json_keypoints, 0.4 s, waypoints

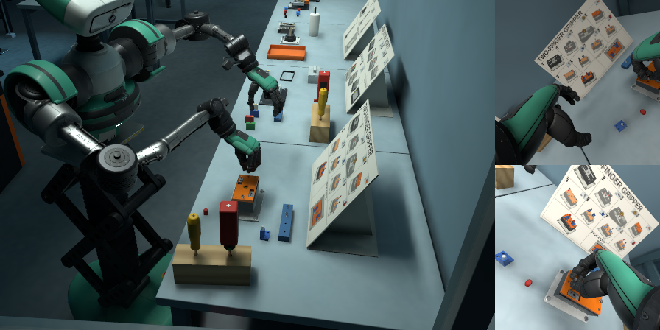R 474 102 106, 0 0 -100, 96 29 0, 0, tips 15 40 124, 24 55 126, 6 53 126, -9 41 61, -20 39 55. L 440 298 205, 1 0 -100, -100 1 -1, 70, tips 15 -4 124, 24 -90 125, 6 -89 125, -10 -40 66, -21 -39 59. Base. Camera 975 -943 883, -36 75 -55, 90 43 0
{"right": {"points": [474.4, 101.5, 226.2, 464.6, 99.0, 106.2, 483.7, 104.8, 106.2], "thumb": [15.3, 40.0, 124.4], "index": [23.9, 54.8, 125.7], "middle": [5.6, 52.9, 125.8], "ring": [-9.4, 40.7, 60.6], "little": [-20.2, 38.7, 54.9]}, "left": {"points": [438.6, 298.1, 324.6, 394.7, 298.1, 204.2, 485.0, 297.7, 205.1], "thumb": [15.3, -4.2, 124.3], "index": [23.6, -89.5, 125.2], "middle": [6.0, -89.5, 125.4], "ring": [-9.8, -39.8, 65.9], "little": [-21.2, -39.2, 59.3]}, "base": [0.0, 0.0, 0.000]}

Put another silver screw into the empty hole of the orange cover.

{"right": {"points": [474.5, 102.2, 224.5, 464.8, 99.6, 104.5, 483.9, 105.4, 104.5], "thumb": [15.4, 44.0, 123.2], "index": [23.1, 51.9, 124.7], "middle": [5.7, 50.8, 124.5], "ring": [-9.6, 40.9, 60.5], "little": [-20.2, 39.4, 54.7]}, "left": {"points": [438.5, 298.0, 324.5, 394.4, 298.0, 204.1, 484.9, 297.5, 205.0], "thumb": [15.4, -4.2, 124.3], "index": [23.4, -89.6, 125.3], "middle": [6.0, -89.6, 125.4], "ring": [-9.8, -40.0, 65.9], "little": [-21.2, -39.1, 58.4]}}
